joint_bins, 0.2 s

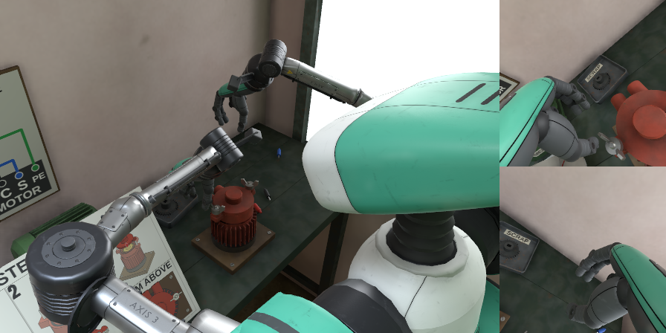R joints 85 45 -57 91 -120 82 -148, 626 -208 1023, 0 -1 -100, 99 11 0, 40, tips 16 19 125, 24 74 125, 7 74 125, -10 40 65, -21 39 59. L joints 105 23 -95 102 58 -81 84, 533 -22 950, 1 0 -100, -100 -1 -1, 40, tips 15 -19 125, 24 -75 126, 6 -74 126, -10 -41 66, -21 -39 59. Torso joints 219. Base. Camera -48 386 1584, 57 -55 -61, -69 -72 2

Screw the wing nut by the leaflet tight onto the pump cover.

128 128 128 129 128 129 128 108 128 128 128 128 128 128 128 128 128 128 128 128 128 128 128 138 131 131 136 137 122 129 132 128 133 128 128 122 129 128 122 128 128 128 128 128 128 128 127 128 128 128
